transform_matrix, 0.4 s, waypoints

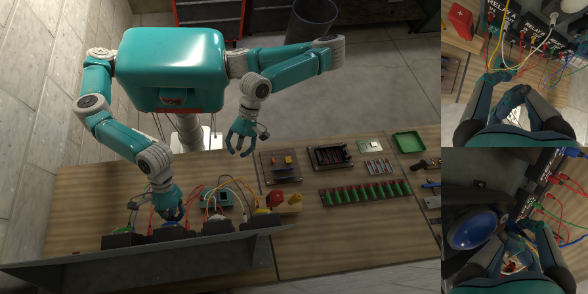R 625 55 1165, 55 11 -83, -82 24 -51, 0, tips 0 22 80, 14 0 123, 0 -8 98, -7 0 121. L 424 249 1194, 58 -17 -80, 76 -24 60, 0, tips 0 -22 80, 15 0 123, 0 7 98, -15 0 123. Base. Camera 712 187 1860, -42 1 -91, 0 100 1
right matrix: -0.145 -0.823 0.549 0.625 -0.965 0.241 0.106 0.055 -0.219 -0.515 -0.829 1.165; gripper: 0.000; thumb: 0.000 0.022 0.080; index: 0.014 0.000 0.123; middle: 0.000 -0.008 0.098; ring: -0.007 0.000 0.121
left matrix: 0.296 0.762 0.576 0.424 0.955 -0.238 -0.175 0.249 0.004 0.602 -0.798 1.194; gripper: 0.000; thumb: 0.000 -0.022 0.080; index: 0.015 0.000 0.123; middle: 0.000 0.007 0.098; ring: -0.015 0.000 0.123
base: 0.000 0.000 0.000

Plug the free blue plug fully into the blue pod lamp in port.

right matrix: -0.145 -0.823 0.550 0.627 -0.965 0.241 0.106 0.056 -0.220 -0.515 -0.829 1.164; thumb: 0.000 0.024 0.085; index: -0.003 0.000 0.114; middle: 0.000 -0.017 0.087; ring: 0.010 0.000 0.110
left matrix: 0.293 0.763 0.576 0.423 0.956 -0.237 -0.172 0.249 0.005 0.601 -0.799 1.194; thumb: 0.000 -0.023 0.085; middle: 0.000 0.017 0.087
